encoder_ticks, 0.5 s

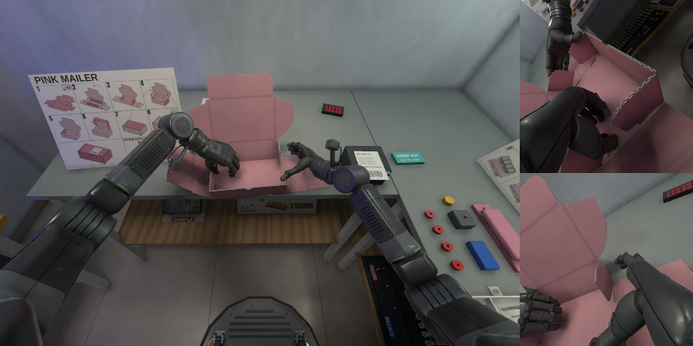R joints 22 24 -25 91 54 -39 55, 548 -75 841, 13 90 -41, 96 -21 -17, 96, tips 17 -36 106, 21 130 106, 4 131 108, -13 131 104, -31 125 83. L joints 51 24 -45 69 76 -77 -73, 538 122 800, 15 4 -99, 9 99 5, 31, tips 15 -26 123, 20 -75 125, 4 -71 125, -12 -73 122, -27 -75 109. Torso joints 294. Base. Head 0 50. Camera 86 -1 1378, 61 0 -79, 0 -100 0
2295,2317,1762,3089,2667,1609,2676,96,17,-36,106,21,130,106,4,131,108,-13,131,104,-31,125,83,2628,2323,1533,2834,2913,1177,1220,31,15,-26,123,20,-75,125,4,-71,125,-12,-73,122,-27,-75,109,294,0,0,2048,2047,2616

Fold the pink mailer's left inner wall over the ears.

2291,2316,1759,3084,2669,1621,2665,96,8,-35,106,21,130,106,4,131,108,-13,131,104,-31,125,83,2626,2324,1527,2829,2904,1176,1219,32,15,-25,124,21,-72,125,4,-72,125,-12,-73,121,-27,-76,109,293,0,0,2048,2045,2615
